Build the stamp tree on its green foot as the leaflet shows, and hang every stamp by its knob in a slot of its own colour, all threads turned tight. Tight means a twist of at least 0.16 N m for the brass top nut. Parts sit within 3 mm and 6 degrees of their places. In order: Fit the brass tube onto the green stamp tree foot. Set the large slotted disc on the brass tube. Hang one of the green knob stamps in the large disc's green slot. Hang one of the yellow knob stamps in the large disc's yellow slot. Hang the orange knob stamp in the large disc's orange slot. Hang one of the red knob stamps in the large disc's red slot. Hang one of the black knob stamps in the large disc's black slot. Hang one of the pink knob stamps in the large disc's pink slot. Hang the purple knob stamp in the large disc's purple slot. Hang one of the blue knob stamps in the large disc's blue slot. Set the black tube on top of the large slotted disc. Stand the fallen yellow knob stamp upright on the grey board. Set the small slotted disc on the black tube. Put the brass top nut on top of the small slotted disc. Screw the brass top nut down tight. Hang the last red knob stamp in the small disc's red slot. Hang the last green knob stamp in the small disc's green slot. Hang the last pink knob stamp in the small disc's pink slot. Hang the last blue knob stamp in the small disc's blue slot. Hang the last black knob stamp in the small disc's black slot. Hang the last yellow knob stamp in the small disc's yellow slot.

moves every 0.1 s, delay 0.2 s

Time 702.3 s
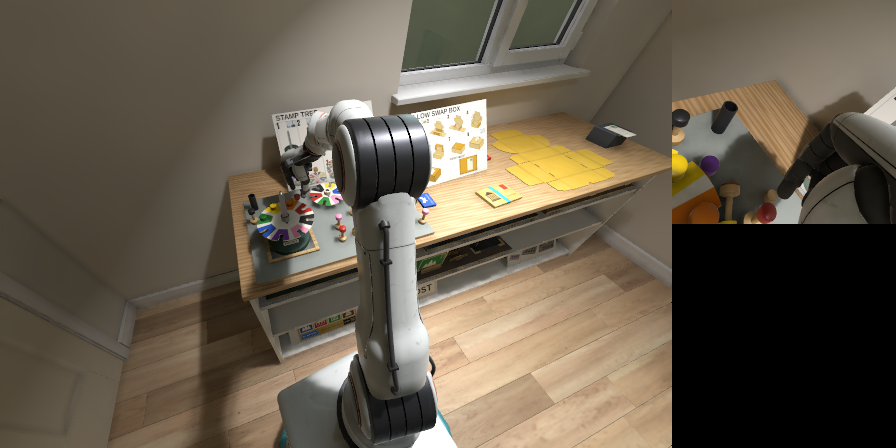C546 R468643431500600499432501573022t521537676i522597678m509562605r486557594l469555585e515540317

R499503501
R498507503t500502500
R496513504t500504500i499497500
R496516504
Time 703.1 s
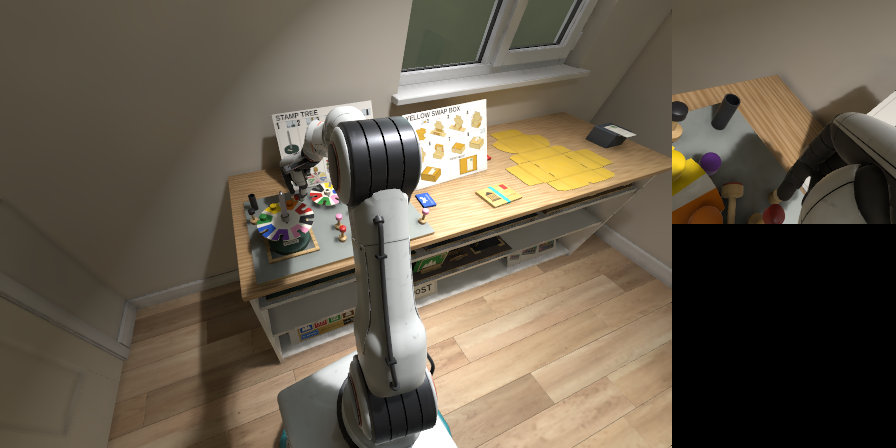C546 R466649433500600499432501574017t521541676i521596678m509562605r486557594l469555585e514543321

Rt500503500i500496500
Rt500503500i500496500
Rt500503500i500496500
Rt500503500i500495500
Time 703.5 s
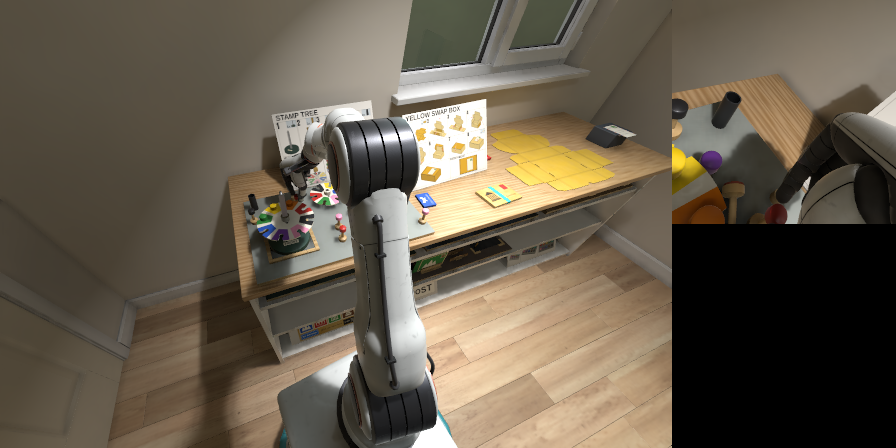C546 R466650434500600499432501574011t521544676i522592678m509562605r486557594l469555585e514543321

Rt500503500i501495500
Rt500502499i500497499
Rt500508497i501491497m500500497r500500497l501501497
Rt501515495i502486495m500500495r500500496l501501496
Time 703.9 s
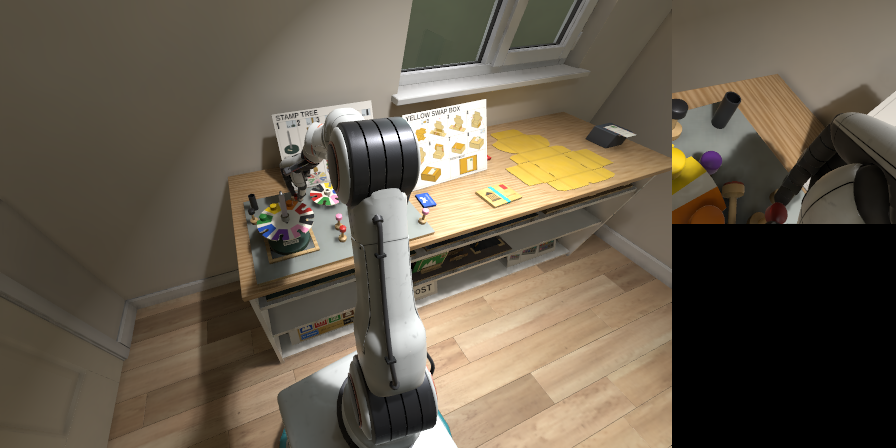C546 R466650434500600499432501574007t522547677i522588678m509562605r486557594l469555585e514543321

Rt502517495i503485495r500500496
Rm500500495r500500496l501501496
Ri502485495m500500496r500500496
Rm500500496r500501496l501501497
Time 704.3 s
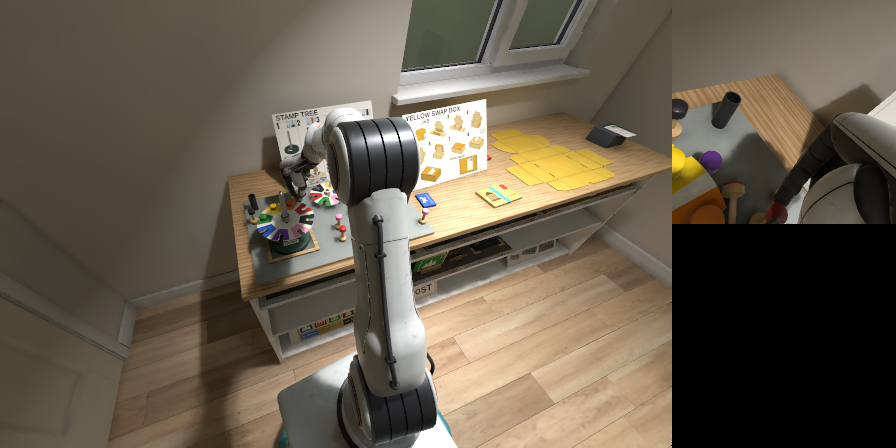C546 R466650434500600499432501574005t521548676i522586678m509562601r486557590l470556581e514543321

R502493499m500500496r500501496l500501497
R506487499
R519482497500501500500m500500496r500501496l500501497
R531481493500502500500m500500496r499501496l500501497
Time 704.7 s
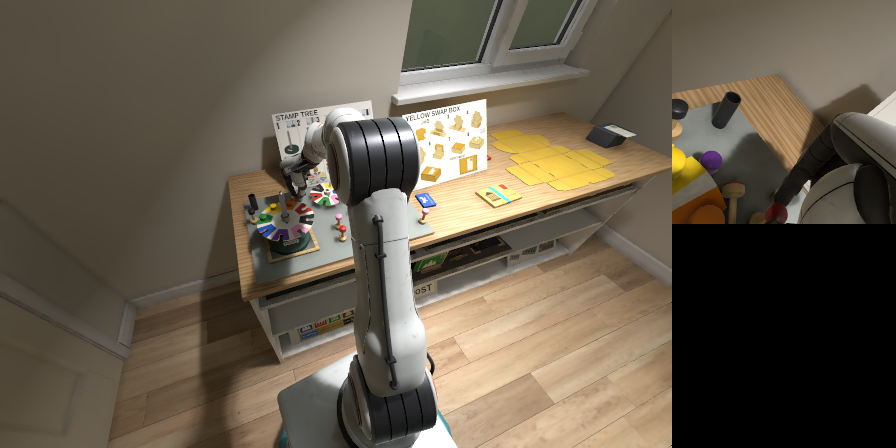C546 R466650433500600499432501574005t522548676i522586678m509562596r486558585l470557577e514543321

R533479481500503500500
R528479468500504500500m500501497r499502498l500501498
R518480460500504500500
R508483458499503499500
